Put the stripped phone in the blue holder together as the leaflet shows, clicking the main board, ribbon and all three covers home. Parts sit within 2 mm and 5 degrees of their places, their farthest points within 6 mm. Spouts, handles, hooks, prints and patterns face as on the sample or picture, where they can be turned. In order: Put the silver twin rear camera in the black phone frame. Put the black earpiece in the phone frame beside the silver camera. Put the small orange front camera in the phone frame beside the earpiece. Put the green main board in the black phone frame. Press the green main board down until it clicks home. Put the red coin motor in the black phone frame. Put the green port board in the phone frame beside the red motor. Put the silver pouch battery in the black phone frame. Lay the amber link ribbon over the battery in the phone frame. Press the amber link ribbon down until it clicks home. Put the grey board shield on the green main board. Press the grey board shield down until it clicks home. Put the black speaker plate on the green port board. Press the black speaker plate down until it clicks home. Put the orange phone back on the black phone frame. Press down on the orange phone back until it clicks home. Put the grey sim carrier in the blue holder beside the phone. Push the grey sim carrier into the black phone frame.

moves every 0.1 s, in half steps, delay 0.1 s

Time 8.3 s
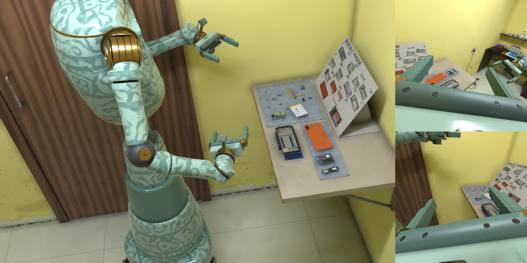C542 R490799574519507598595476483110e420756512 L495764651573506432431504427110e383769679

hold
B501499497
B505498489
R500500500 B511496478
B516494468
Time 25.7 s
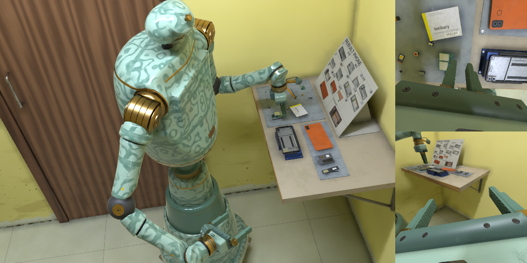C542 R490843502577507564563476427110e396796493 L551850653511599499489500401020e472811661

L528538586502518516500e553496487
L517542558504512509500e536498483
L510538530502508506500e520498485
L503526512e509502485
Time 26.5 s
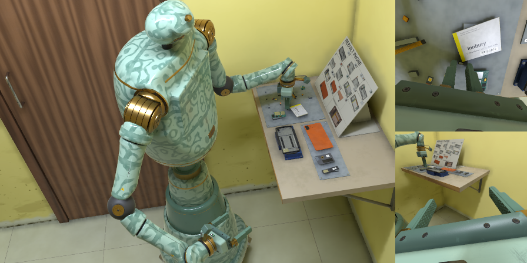C542 R490843501577507564563476427110e396796493 L556860669500600499476499403020e485810657

hold
L499508498500502500500
L499516498500504500500
L500514500500504500500
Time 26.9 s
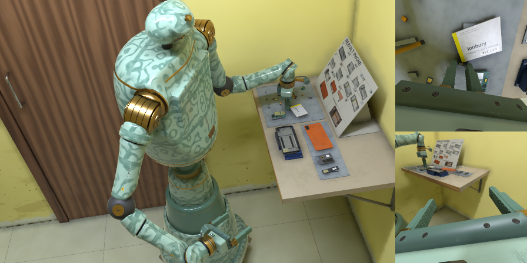C542 R490843502577507564563476427110e396796493 L556861669500600499475499403020e485810657

hold
L500502500
L500500500500500500497
L500500500
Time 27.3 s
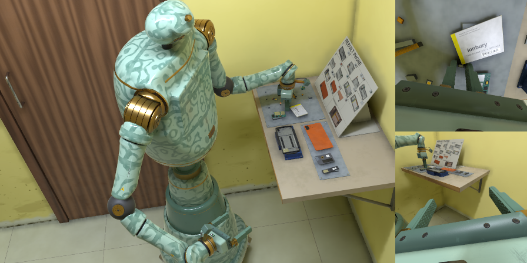C542 R490843502577507564563476427110e396796493 L556863669500600499474499403020e485810656

L500500500500500500497
hold
L500500500500500500497
hold
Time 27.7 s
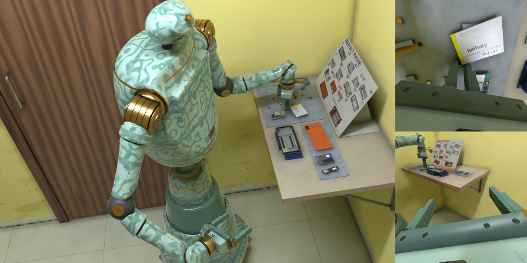C542 R490843502577507564563476427110e396796493 L556863669500600499474499403012e485810656

hold
hold
L498490501
L499478498500502500500
L497460488500512500500
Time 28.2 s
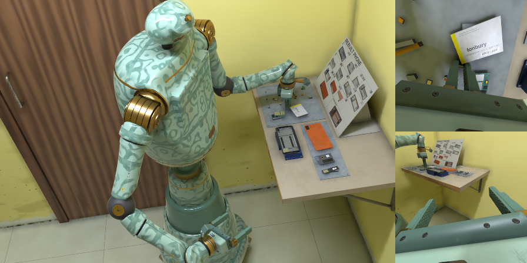C542 R490843502577507564563476427110e396796493 L556862669500600499474499403013e485810656

L492448471500528500500
L485448437500556500500
L479456409500580500500
L473472395498594501500
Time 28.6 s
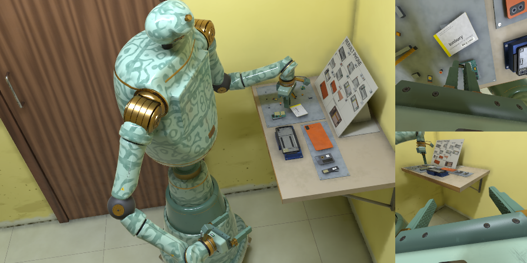C542 R490843502577507564563476427110e396796493 L554852659501600500447500415013e483809662

L471488391498598501500e500498511
L472500399498592501500e504502494
L478508414498580501500e506502489
L485516435498560501500e503504480
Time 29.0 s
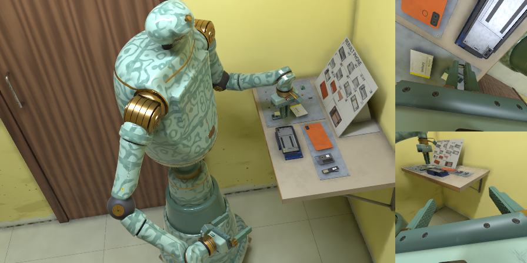C542 R490843502577507564563476427110e396796493 L549849638500600500406500467013e482809665

L489520457498540501500e494508470
L495516476498520501500
L498510490500508500500
hold
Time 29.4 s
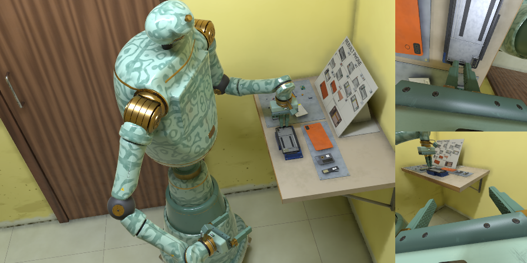C542 R490843501577507564563476427110e396796493 L547853630500600499400500492013e482810661

L500502500
hold
hold
L498504501
L498510501500502500500
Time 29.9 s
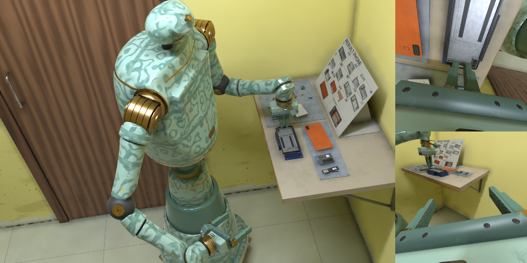C542 R490843501577507564563476427110e396796493 L547853630500600500400500492013e482810660

L498510501
L498506501
hold
hold
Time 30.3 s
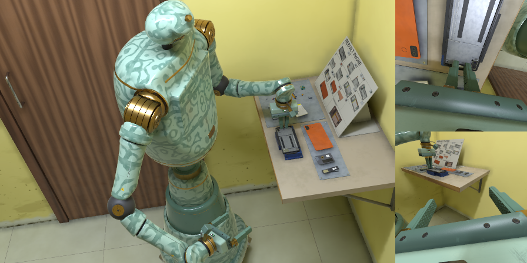C542 R490843501577507564563476427110e396796493 L546855630500600499400500493013e481810660

hold
L500500500500500500504
hold
hold
hold
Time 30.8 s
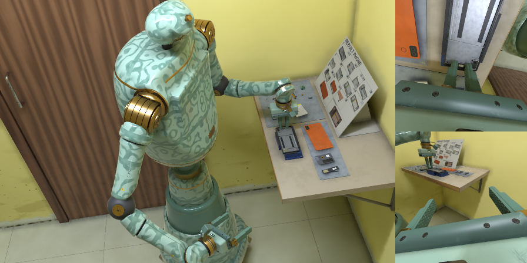C542 R490843501577507564563476427110e396796493 L546855630500600500400500493017e481810659

hold
hold
L500490500
L501484502500496500500
L504480511499480498500
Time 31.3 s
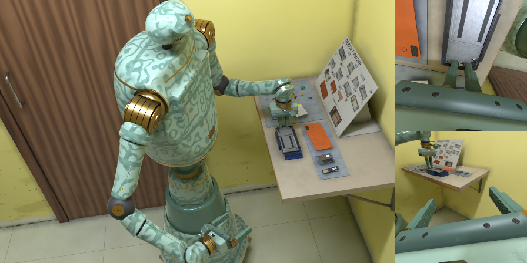C542 R490843501577507564563476427110e396796493 L547854630500600500400500493017e481810660

L510480520499458498497
L515482531498434501500
L522486543498416501500
L527490550499406498500
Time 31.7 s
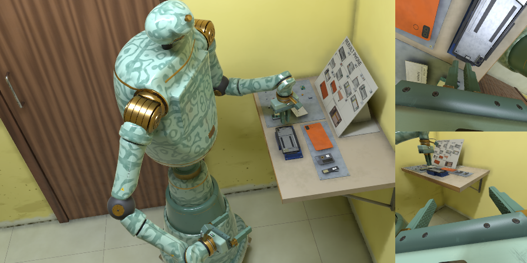C542 R490843501577507564563476427110e396796493 L548851634501600499406500465014e481810659

L526492554498402494500
L527494556497402493500
L530496559496402491500
L532498565497402488500
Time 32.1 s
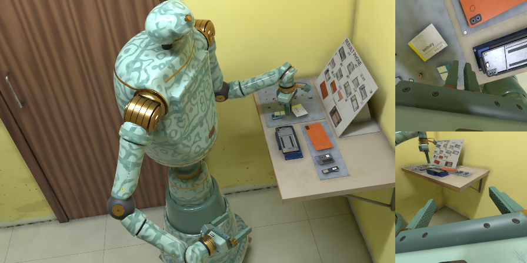C542 R490843501577507564563476427110e396796493 L555849646505600497460500408014e481811650

L535500570500404483500
L540500579506406476500
L544502588510406472500e523490445
L551508600518410465500e523488456
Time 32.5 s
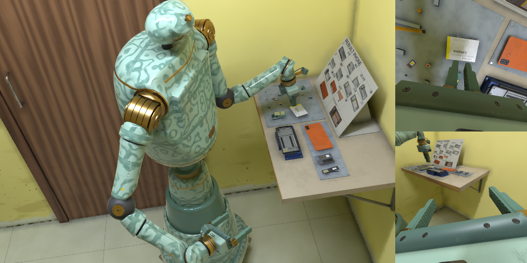C542 R490843502577507564563476427110e396796493 L563849662518598505529500404014e485811637

L556512611528420456500e521490466
L556518611536440455500e513494484
L551524600539462458500
L540526572532482468500
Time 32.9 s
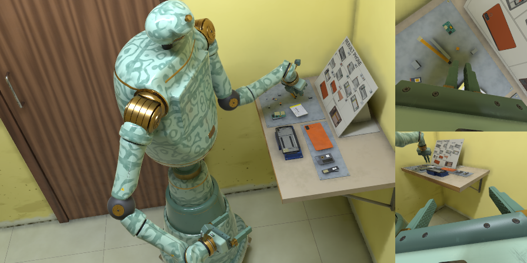C542 R490843501577507564563476427110e396796493 L573853685534586537573500432014e490809631

L525526542523494478500
L512518519
L505510507507502495500
L501504504
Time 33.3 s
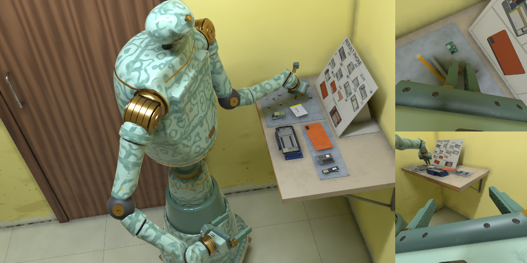C542 R490843501577507564563476427110e396796493 L578858693542575550577499436014e490809633

hold
hold
hold
L501508497
L501516497
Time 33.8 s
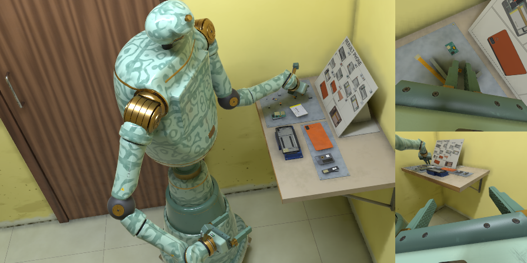C542 R490843501577507564563476427110e396796493 L578858693543575551577499436014e490809633

L500514500
L501506502
hold
L500500500
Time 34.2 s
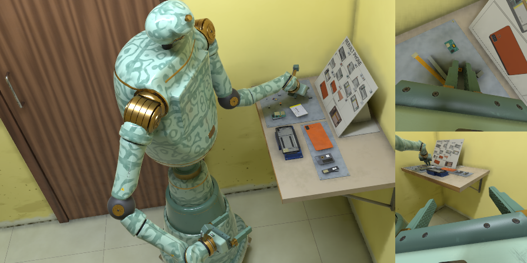C542 R490843502577507564563476427110e396796493 L578861693543575551577499436014e490809634

L499500498500500500497
hold
L500502500
L501500502500500500497
hold
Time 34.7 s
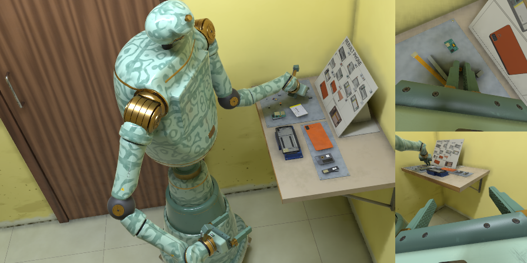C542 R490843501577507564563476427110e396796493 L578861693543575551577499436011e490809634

L498500501
hold
hold
L500498500500500500496
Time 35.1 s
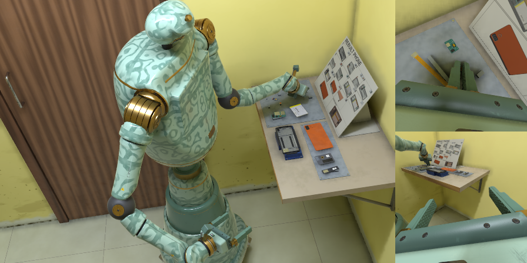C542 R490843502577507564563476427110e396796493 L578861693543575551577499436007e490809634

hold
hold
L500500500500500500509
Le494504513
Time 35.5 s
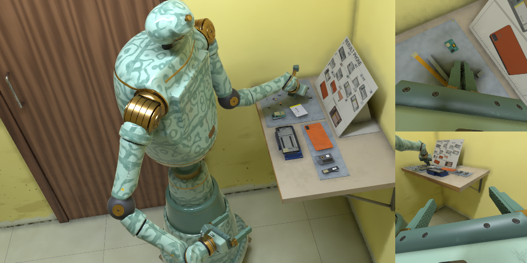C542 R490843502577507564563476427110e396796493 L578861693543575551577499436006e490809634

Le487506527
L498498501500500500509e485506532
L500490500e489504522
L501482497
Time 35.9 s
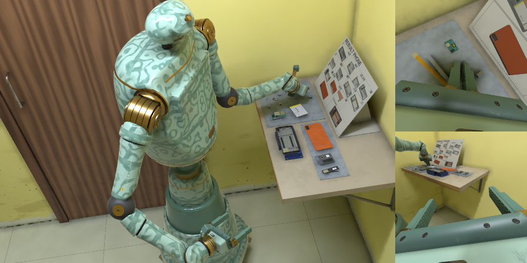C542 R490843501577507564563476427110e396796493 L578861693543575551577499436007e488810638

L500468483500506500500
L500458461500514500500
L495458422500526500500
L488462390500538500500e436510496
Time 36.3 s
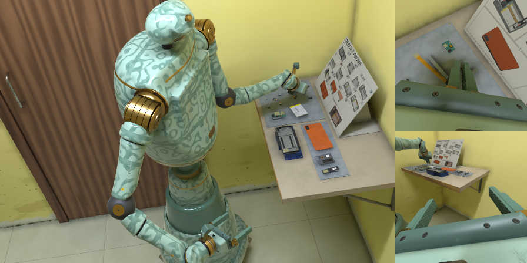C542 R490843502577507564563476427110e396796493 L578855689546575549574499432007e485811637

L477472369500544500500e417512534
L464484363498548501500e413508552
L450494365498552501500e415502556
L441500369498552501500e419496546
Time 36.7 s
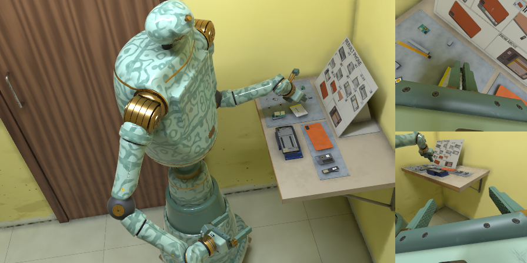C542 R490843501577507564563476427110e396796493 L575849667556574536554500416007e470812641

L436506384498546501500e426492530
L437510402498540501500e433488516
L448514430498530501500
L462514455500520500500
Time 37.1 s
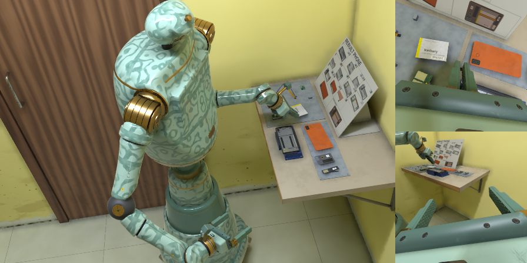C542 R490843501577507564563476427110e396796493 L561849639565575513519500402007e454811647

L480512476500512500500
L491508489
L497506497500502500500
hold
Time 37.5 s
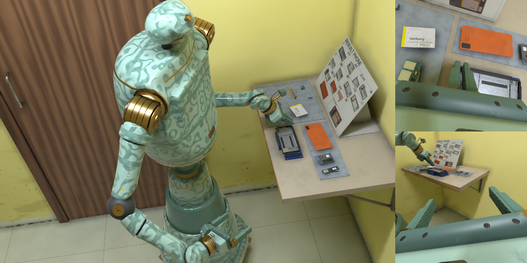C542 R490843501577507564563476427110e396796493 L556851632566575506510499400007e449810648

hold
hold
L498506501500504500500
L498512501500506500500
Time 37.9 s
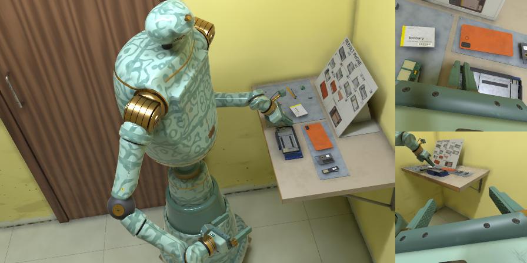C542 R490843501577507564563476427110e396796493 L555852632566575506509499400007e449810648

L498512501
L500506500
hold
hold
hold
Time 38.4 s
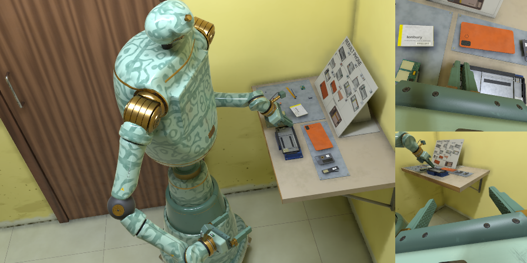C542 R490843502577507564563476427110e396796493 L555854632567574504507500400007e449809649

L500500500
hold
hold
L500496500
L500494500
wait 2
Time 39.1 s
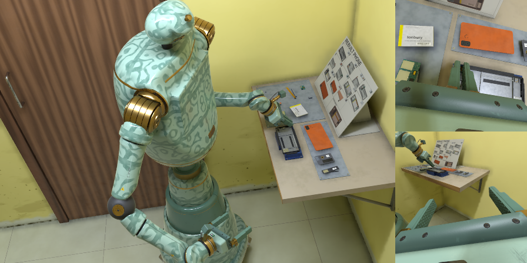C542 R490843502577507564563476427110e396796493 L555853632566575504507499400007e449810649

hold
L500500500500500500510
L500500500500500500504
hold
hold
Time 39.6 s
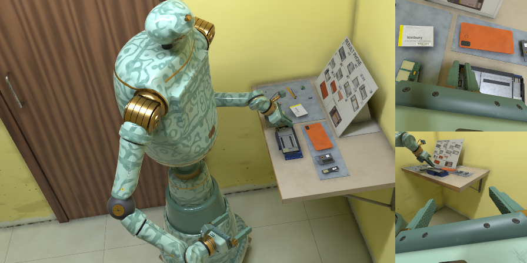C542 R490843502577507564563476427110e396796493 L555853632566575504507500400011e449810649

hold
hold
L500492500
L500484504498500501500
L494478522499500509500
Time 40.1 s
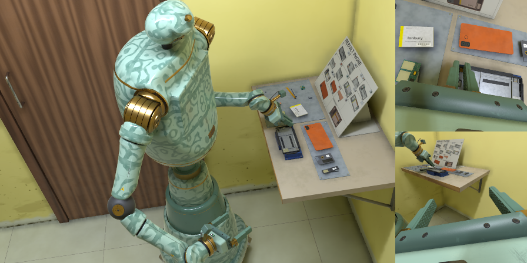C542 R490843501577507564563476427110e396796493 L555852632566575504507499400011e449810649

L487476544499502520535
L478488574498504538500
L471502594498506548500
L472518596498506548500e550486588
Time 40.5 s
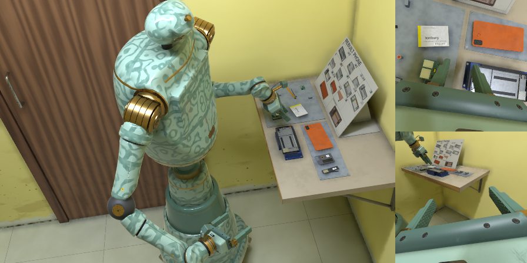C542 R490843501577507564563476427110e396796493 L551849643551586502505499400046e453809660

L475530581498504542500e537492543
L481536555499502529500e520504501
L490534528500500515500e508508477
L496524510500500506500e502510473
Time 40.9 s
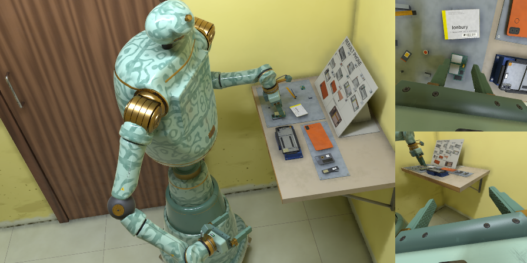C542 R490843502577507564563476427110e396796493 L547855658528596499502499400046e460808670

L497512503e499506477
L498506501e498504486
L500502500
hold
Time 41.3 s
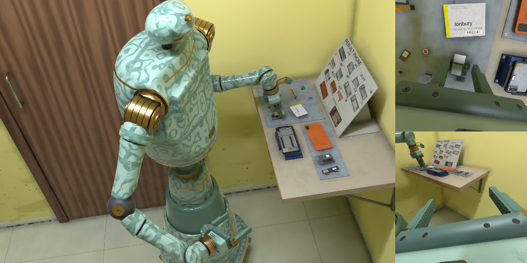C542 R490843501577507564563476427110e396796493 L547858659526596499502499400046e460809665

hold
L500508500e500502489
L500514500501500502497e500506478
L500512500e499506477
L498506501500500500497e498504479
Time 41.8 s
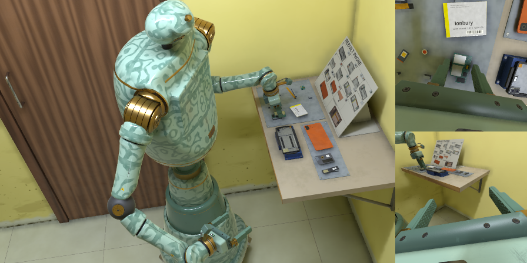C542 R490843502577507564563476427110e396796493 L547860659526597499502499400043e460810663

L498504501e496504480
L500502500502500499497e499504481
Le500502489
L500500500500500500500
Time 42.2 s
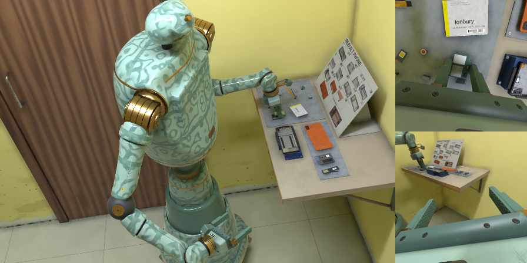C542 R490843502577507564563476427110e396796493 L546861659526597500502499400038e460811659

hold
L501500502
L501498502
L500490500e500502496
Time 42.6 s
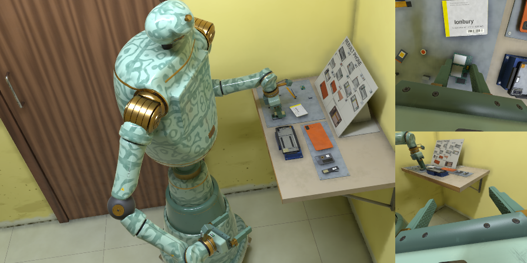C542 R490843501577507564563476427110e396796493 L546861659526597500502499400038e460811659

L500478496e502502488
L501462482500498500500e506504483
L502450462e509504485
L505454422500496500500e516506476
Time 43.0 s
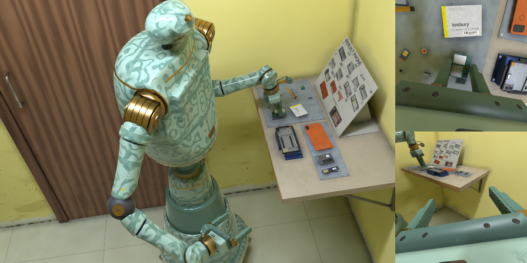C542 R490843502577507564563476427110e396796493 L547855656526596500503499400038e460811657

L509466389500494500500
L509484378500494500500
L509500389500494500500
L506514418
